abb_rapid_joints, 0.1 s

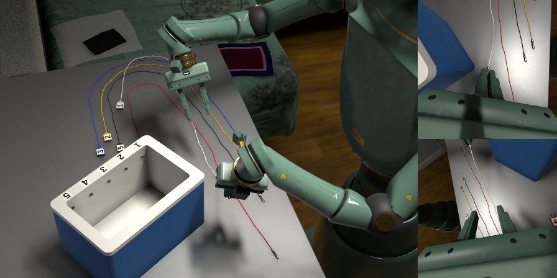R joints 35 40 -16 93 124 -119 173, 474 -252 141, -1 63 -78, 95 -25 -21, 40. L joints 47 8 -41 87 84 -113 149, 504 0 105, 8 -41 -91, -89 38 -24, 5. Torso joints 348. Camera 978 896 1302, -30 -64 -71, -91 42 0
T_ROB_R: MoveAbsJ [35.0,40.0,-16.4,92.9,123.9,-118.9,173.0], vmax, fine, tool0;
T_ROB_R: g_MoveTo 40.0;
T_ROB_L: MoveAbsJ [47.2,7.9,-41.4,87.4,84.1,-112.7,149.0], vmax, fine, tool0;
T_ROB_L: g_MoveTo 4.5;
Set_torso [347.7];

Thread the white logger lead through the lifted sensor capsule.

T_ROB_R: MoveAbsJ [36.6,40.1,-19.2,92.7,122.9,-116.4,172.7], vmax, fine, tool0;
T_ROB_L: MoveAbsJ [50.1,4.2,-45.8,89.3,78.2,-114.1,150.4], vmax, fine, tool0;
T_ROB_L: g_MoveTo 0.0;
